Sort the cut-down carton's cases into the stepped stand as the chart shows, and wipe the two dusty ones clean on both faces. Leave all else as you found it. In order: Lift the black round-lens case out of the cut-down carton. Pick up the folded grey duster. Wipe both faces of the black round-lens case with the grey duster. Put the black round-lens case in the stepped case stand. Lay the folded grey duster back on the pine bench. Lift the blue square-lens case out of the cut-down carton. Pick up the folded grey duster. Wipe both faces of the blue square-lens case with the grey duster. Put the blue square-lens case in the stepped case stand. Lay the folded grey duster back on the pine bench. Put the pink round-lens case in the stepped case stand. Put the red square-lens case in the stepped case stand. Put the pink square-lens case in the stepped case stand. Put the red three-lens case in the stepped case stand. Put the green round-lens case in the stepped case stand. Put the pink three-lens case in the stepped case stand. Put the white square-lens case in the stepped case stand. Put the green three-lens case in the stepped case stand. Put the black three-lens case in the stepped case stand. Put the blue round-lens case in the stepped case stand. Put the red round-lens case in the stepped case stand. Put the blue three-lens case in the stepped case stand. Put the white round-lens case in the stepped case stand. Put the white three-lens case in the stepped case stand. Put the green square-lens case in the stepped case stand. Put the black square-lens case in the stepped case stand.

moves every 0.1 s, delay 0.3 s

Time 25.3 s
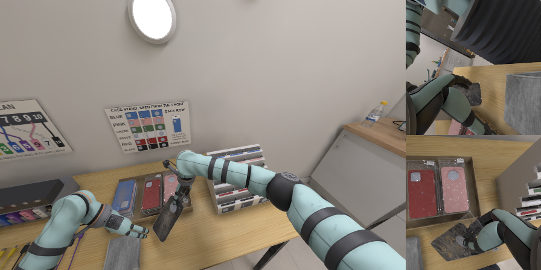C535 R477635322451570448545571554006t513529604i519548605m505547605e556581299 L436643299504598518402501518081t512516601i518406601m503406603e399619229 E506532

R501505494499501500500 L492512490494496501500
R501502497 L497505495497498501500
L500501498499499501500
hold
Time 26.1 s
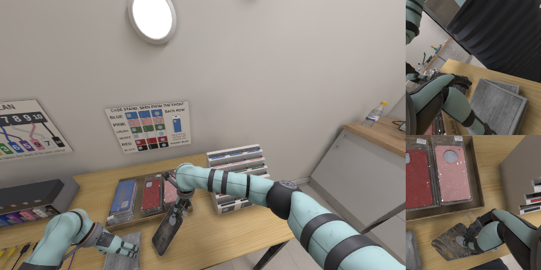C535 R476641316450569447547572551006t513529604i519548605m505547605e556584298 L428655290500600500400500506081t512516601i518406601m503406603e400618223 E506532

hold
Rt500519493
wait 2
L501503499t500495502i500503502m500504502
L501509499t500494503i500504503m500505503
L501515499i500505502
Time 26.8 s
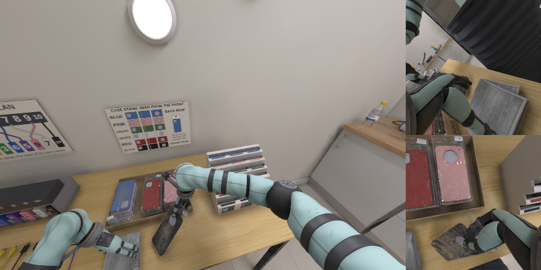C535 R476641316450569447547572551006t512529604i519548605m505547605e556584298 L428655290500600500400500506081t512516601i518406601m503406603e400618223 E506532

L501518499t500496502i500506503m500505501
L501515499t500496501m500505500
L500510499t500496501i500502501m500505500
Lt500495501i500504501m500505500
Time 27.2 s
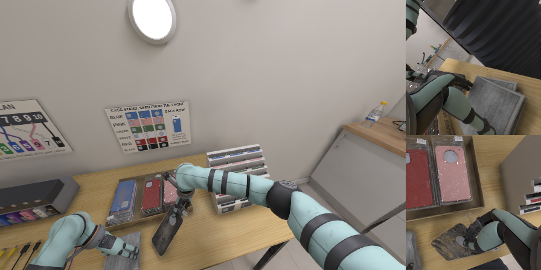C535 R476641316450569447547572551006t512529604i519547605m505547605e556584298 L429661290500600500400500506081t512510603i518411604m504411605e404621222 E506532

L501500499i500506500m500505500
Lm500505500
Li500505500m500505500
Li500506500m500506500
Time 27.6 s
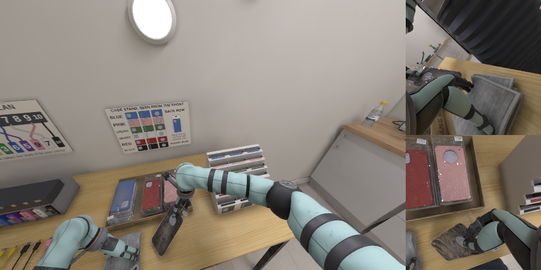C535 R476641317450569447547572551006t512529604i519547605m505547605e556584298 L428664290500600500400500506078t512507604i518416605m503416605e405622222 E506532

Lt500501500i500507500m500506500
Lt500502499i500507500m500505500
Li500507500m500505500
Lt501501500i500507501m500505501
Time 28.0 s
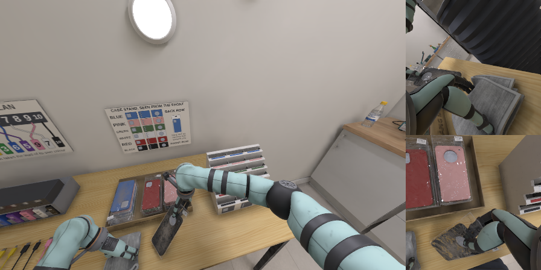C535 R476641317450569447547572551006t512529604i519547605m505547605e556584298 L429664290500600500400500506072t512507604i518422605m503422605e405622222 E506532

Li500507500m500505500
Li500506500m500505500
Li500505500m500505500
Li500505500m500505500
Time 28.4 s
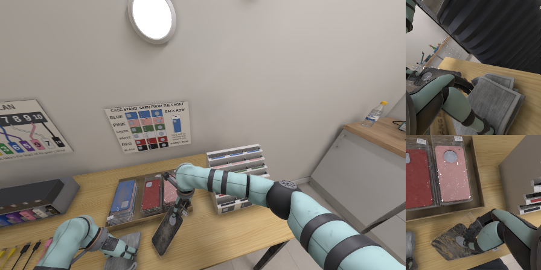C535 R476641316450569447547572551006t512529604i519547605m505547605e555584298 L429664290500600500400500506068t512509604i518429605m503428605e405622222 E506532

Li500505500m500505500
Li500505500m500505500
Li500505500m500505500
Li500505500m500505500
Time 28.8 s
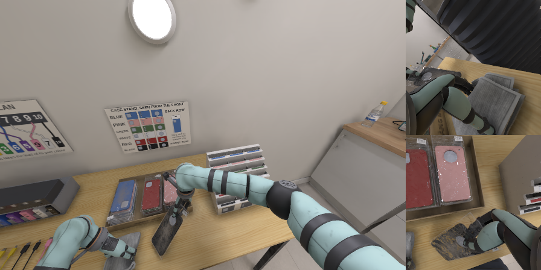C535 R476641316450569447547572551006t512529604i519547605m505547605e555584298 L429664290500600500400500506062t513509604i518434605m503434605e405622222 E506532

Li500505500m500505500
Rt500518493m499489494 Li500505500m500505500
Li500505500m500505500
Li500505500m500505500
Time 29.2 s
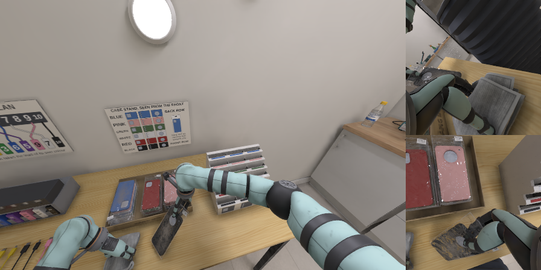C535 R476641316450569447547572551006t512529604i519547605m505547605e555584298 L429664290500600500400500506056t513509604i518440605m504440605e405622222 E506532

Li500505500m500505500
Li500505500m500505500
Li500505500m500505500
Li500505500m500505500
